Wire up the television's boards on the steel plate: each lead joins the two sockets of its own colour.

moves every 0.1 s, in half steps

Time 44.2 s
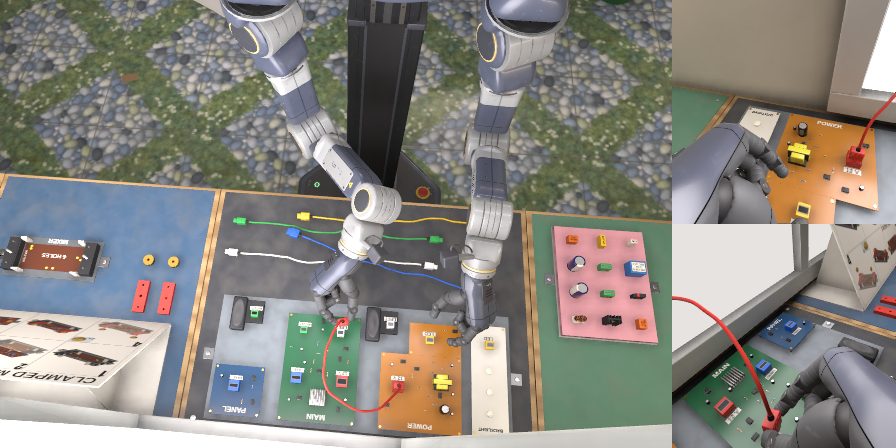C567 R499748303517576437402505479008t517528625i516558625m506545562r490543556l478542551e485744405 L549748300449584481455493589027t515482624i515425626m506456574r490459565l478461560e579746397

R520508476496534504500 L526492516493536509500
R515514464496532504500 L526494518495536509500
R505522453496528504500 L526494518495534509500
R497526448496526502500 L526492516495534509500
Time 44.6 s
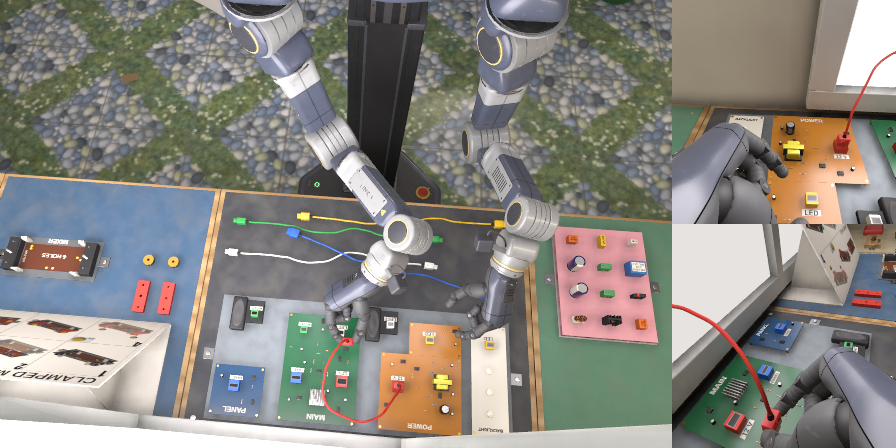C567 R501752294499575433400501502008t518529625i516558625m506545562r490543556l478542551e495739396 L555747303440580492480495598027t516482624i515425626m506456574r490459565l478461560e579747400

R493526448496524502500t501517495 L526490516493536509500
R494520460498518502500 L524492516493534509500
R495514474500510502500 L520492514495530509500
R497506488500504500500 L515492511497524506500
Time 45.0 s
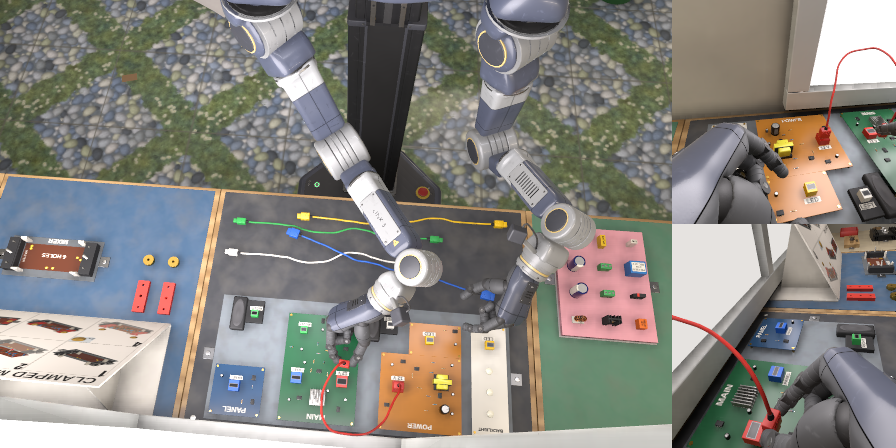C567 R500756286490574433401499514008t518529625i516558625m506545562r490543556l478542551e501733387 L560745306434575503504499600027t515482624i515425626m506456574r490459565l478461560e581746397

Rt500516495 L509494509498516504500
hold
L498498504500502500500
L498500502
hold
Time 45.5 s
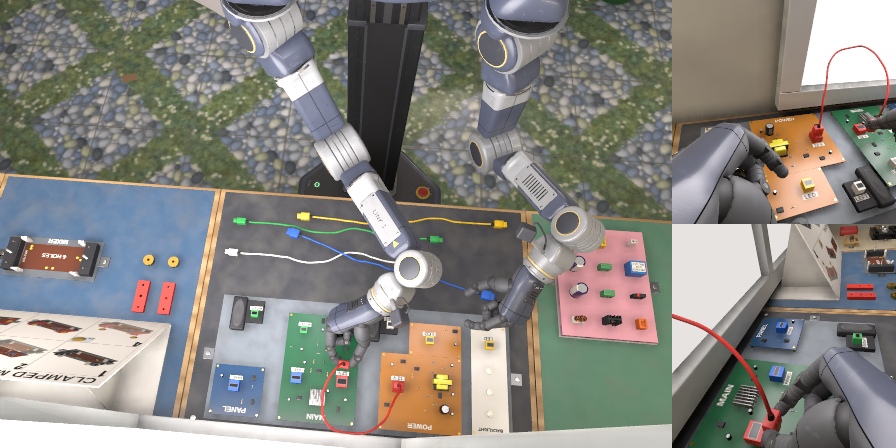C567 R500756286490574433401500514008t517529624i516558625m506545562r490543556l478542551e501733386 L561744307434574507510500600027t515482624i515425626m506456574r490459565l478461560e583746395

hold
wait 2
R496498502 L496498502
Rt499516495
hold
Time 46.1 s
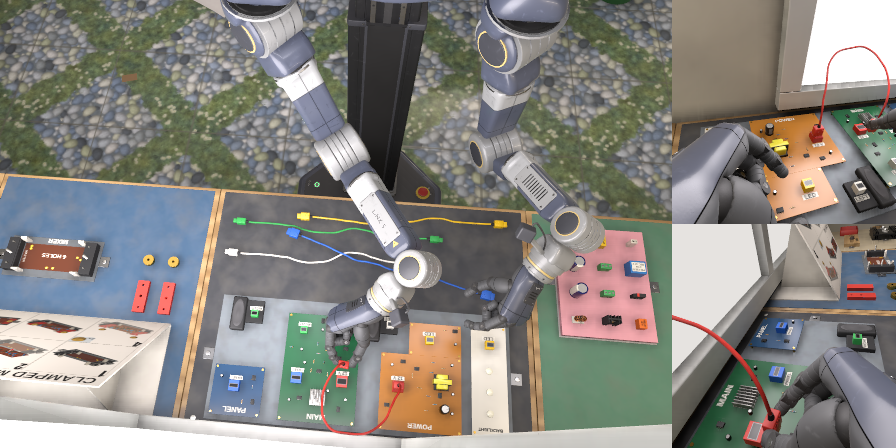C567 R500756286490574433401500514008t517529624i516558625m506545562r490543556l478542551e501733386 L560745307434574507510500600027t516482624i515425626m506456574r490459565l478461560e583746395

hold
hold
hold
R498500500
